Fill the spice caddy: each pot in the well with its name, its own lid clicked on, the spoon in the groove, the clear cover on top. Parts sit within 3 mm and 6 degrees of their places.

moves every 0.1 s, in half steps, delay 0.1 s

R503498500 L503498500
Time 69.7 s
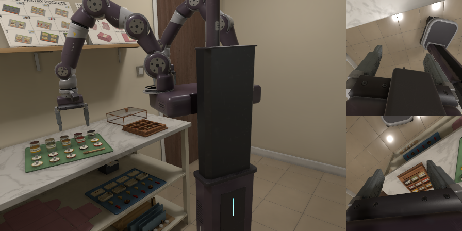C516 R488559582499600500409500458094e532453560 L395579490500600500590500543094e433463495

B500500502
B501499506
B501498511
B502497517
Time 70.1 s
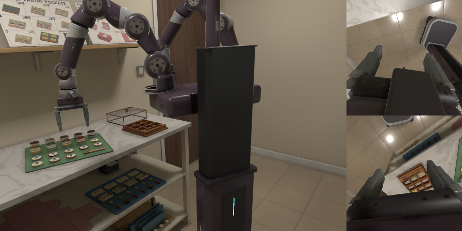C516 R486559582500600500410500456094e532453560 L396579488500600500590500544094e434463494

B503496523
B503496528
B504495533
B504494539
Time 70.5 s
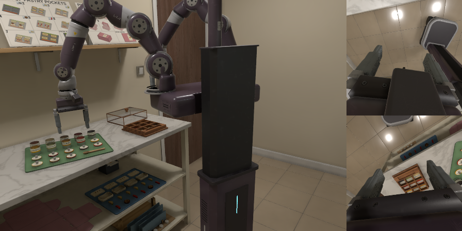C516 R482559580499600500414500448094e528453562 L399579479500600500586500552094e436463487

B505493544
B506492548
B506492553
B506491557
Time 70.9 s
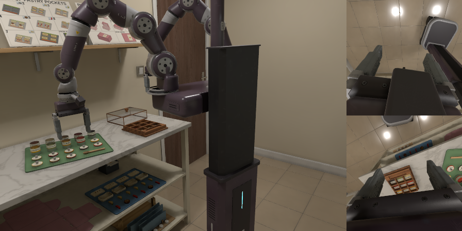C516 R473559575499600500423500436094e522453564 L407579463500600500577500564094e442463477

B507490562
B508490566
B509490569
B509489572
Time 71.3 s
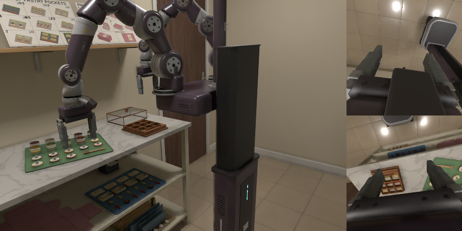C516 R463559566499600500437500422094e513453566 L421579443500600500562500578094e453463464

B509488574
B509488577
B509488579
B509488580
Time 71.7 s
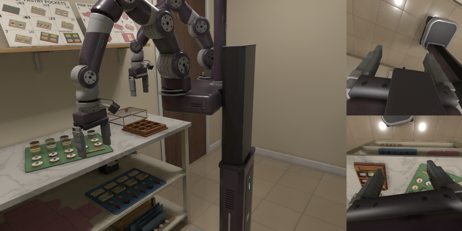C516 R454559554499600500458500409094e503453566 L442579424500600500542500591094e468463452

B510488581
B510487582
B510487583
B510487584
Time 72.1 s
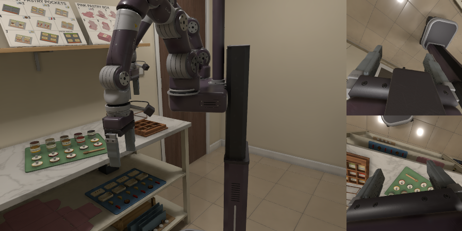C516 R448559539499600500482500402094e492453562 L469579410500600500518500598094e487463444

B510487583
B510487583
B510488582
B510488580
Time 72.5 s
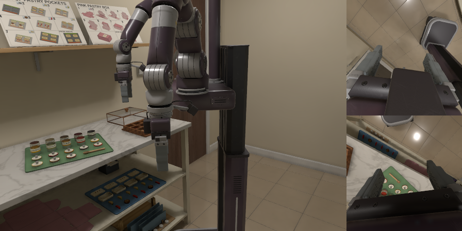C516 R446559522499600500508500400094e482453556 L499579403500600500492500600094e508463440

B510488578
B509488576
B509489574
B508489571
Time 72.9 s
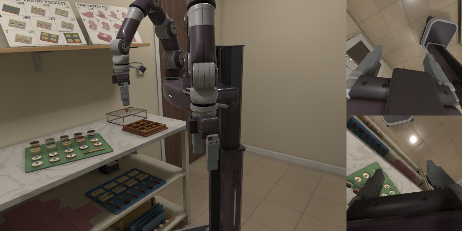C516 R447559507500600500531500405094e475453549 L527579404500600500469500595094e527463442

B508490567
B508490563
B507491560
B506491555
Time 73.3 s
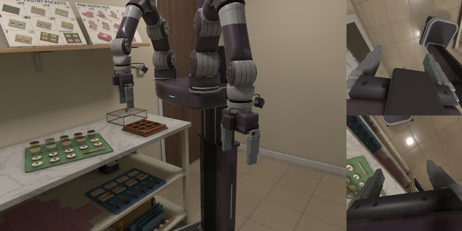C516 R451559495500600500550500413094e470453541 L550579410500600500450500587094e543463447

B506492551
B505493547
B505494542
B504494536
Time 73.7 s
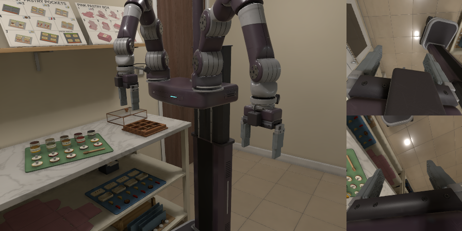C516 R456559487500600499562500421094e468453535 L567579417500600500438500579094e553463453

B504495531
B503496526
B502497521
B501497515
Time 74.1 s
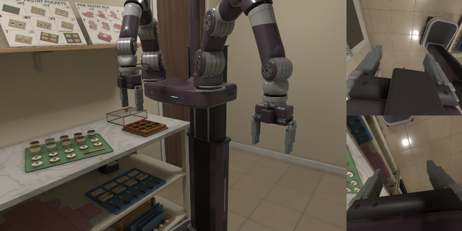C516 R459559482500600499568500427094e467453531 L575579422500600500432500573094e559463457

B501498509
hold
hold
hold
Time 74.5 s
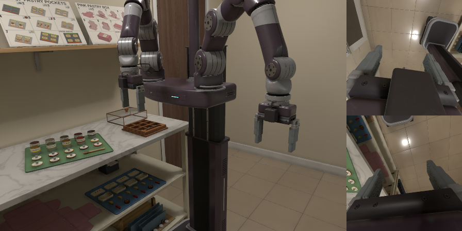C516 R460559481500600499569500428094e466453531 L577579423500600500431500572094e560463458

hold
hold
B500499500
B502491503
B506479507
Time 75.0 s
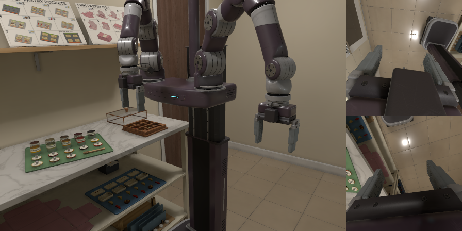C516 R460559482500600499569500428094e465453532 L577579423500600500431500572094e559462459

B508473509
B506477507
hold
hold
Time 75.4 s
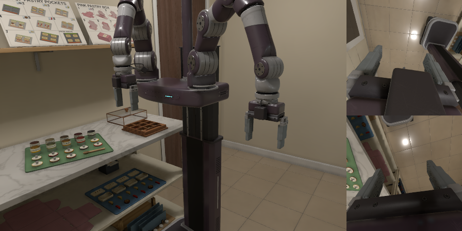C516 R450559487500600499571499429094e457453535 L568578431501600499429501570094e552462464

hold
hold
hold
hold
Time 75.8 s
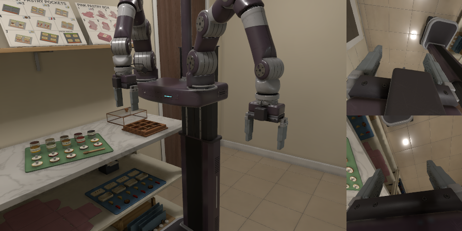C516 R454559485499600500571500429094e458453535 L572579429500600500429500570094e553463464

hold
hold
hold
hold
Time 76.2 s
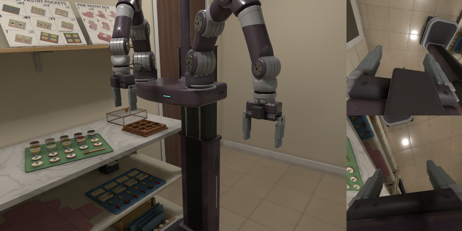C516 R452559486500600499571499429094e458453535 L570578430500600500429501570094e553463464

R501500501
R497506506e500508500 L496504504e500508500
R494518506e500520500 L496516504e500520500
R497532503e500534500 L499530504e501534499
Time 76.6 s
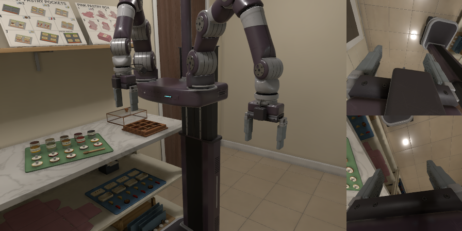C516 R452560486500600499571500429094e458455535 L570580430500600500429500570094e553465464

R501542501e500542497 L500542503e503544497
R501552501e501546493 L501552501e503550494
R500546503e499544496 L501546501e501546496
R499538504e500540500 L499538501e500540500
